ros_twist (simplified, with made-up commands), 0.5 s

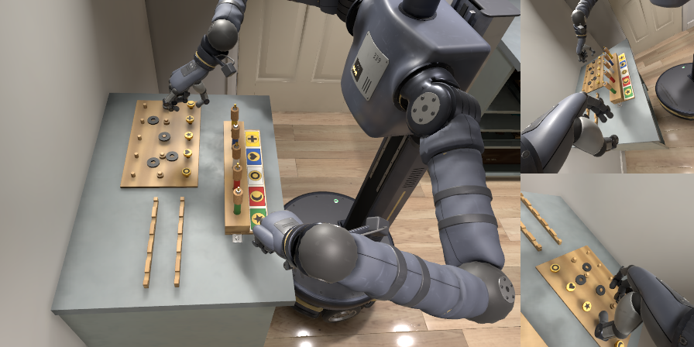R 542 -111 114, 0 1 -100, 98 17 0, 28, tips 16 17 108, 16 76 108, 6 44 74, -10 40 66, -22 39 60. L 414 390 204, 0 0 -100, -21 98 0, 31, tips 15 -24 124, 24 -70 125, 6 -70 125, -10 -40 66, -21 -39 60. Base. Camera 571 695 829, -19 -61 -77, -98 21 8

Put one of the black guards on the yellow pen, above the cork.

right_twist: {linear: {x: 0.127, y: -0.016, z: -0.125}, angular: {x: 0.00, y: -0.01, z: 0.06}}
right_gripper: {position: 0.027}
right_thumb: {thumb_x: 0.002, thumb_y: 0.005, thumb_z: -0.005}
right_index: {index_x: 0.000, index_y: 0.003, index_z: 0.002}
right_middle: {middle_x: 0.000, middle_y: 0.000, middle_z: 0.000}
right_ring: {ring_x: 0.000, ring_y: 0.000, ring_z: 0.000}
right_little: {little_x: 0.000, little_y: 0.000, little_z: 0.000}
left_twist: {linear: {x: 0.000, y: 0.000, z: 0.000}, angular: {x: 0.00, y: 0.00, z: 0.00}}
left_gripper: {position: 0.030}
left_thumb: {thumb_x: 0.000, thumb_y: 0.000, thumb_z: 0.000}
left_index: {index_x: 0.000, index_y: 0.000, index_z: 0.000}
left_middle: {middle_x: 0.000, middle_y: 0.000, middle_z: 0.000}
left_ring: {ring_x: 0.000, ring_y: 0.000, ring_z: 0.000}
left_little: {little_x: 0.000, little_y: 0.000, little_z: 0.000}
cmd_vel: {linear: {x: 0.000, y: 0.000}, angular: {z: 0.000}}
